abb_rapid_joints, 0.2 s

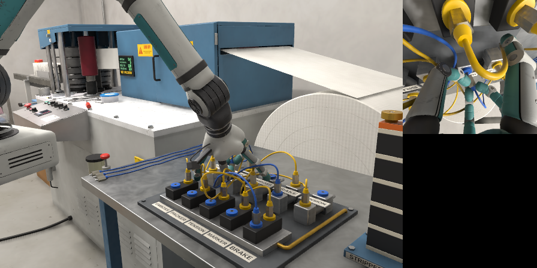R joints 58 32 114 63 35 -127, 458 -388 876, 56 7 -83, 79 26 55, 16, tips 0 -11 129, 89 -29 145, 12 14 132, -12 14 133, -89 -29 145. Torso joints 654. Base. Camera -289 -756 1189, 82 50 -26, 51 -86 -3
MoveAbsJ [57.5,32.3,113.9,63.1,34.6,-127.4], vmax, fine, tool0;
g_MoveTo 16.3;
Set_thumb [0.0,-11.5,129.3];
Set_index [89.1,-28.8,144.8];
Set_middle [12.1,14.3,132.1];
Set_ring [-11.9,13.8,132.7];
Set_little [-89.4,-28.8,145.3];
Set_torso [654.2];
Set_base [0.0,0.0,0.0];

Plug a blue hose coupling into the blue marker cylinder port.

MoveAbsJ [57.1,32.6,113.6,60.1,33.4,-124.6], vmax, fine, tool0;
g_MoveTo 2.4;
Set_thumb [0.0,-8.5,127.3];
Set_index [90.0,-29.2,144.4];
Set_middle [6.1,8.3,128.1];
Set_ring [-4.9,6.8,127.7];
Set_little [-90.4,-28.8,144.3];
Set_base [0.1,0.0,0.0];
